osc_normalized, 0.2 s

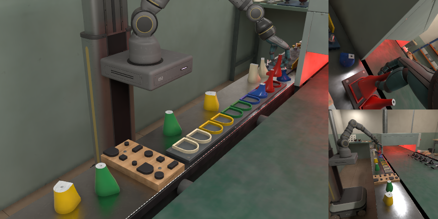R 525 250 861, 1 -1 -100, 95 32 0, 14, tips 13 26 104, 21 52 105, 5 54 105. Base. Camera 959 -1006 1277, -56 70 -44, 78 62 0

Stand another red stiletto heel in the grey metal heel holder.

[0.003, 0.013, -0.064, 0.005, -0.003, 0.054, 1.00, 0.000, 0.000, 0.000, 0.000, 0.000, 0.000, 0.000, 0.000, 0.000, 0.000, 0.000, 0.000]
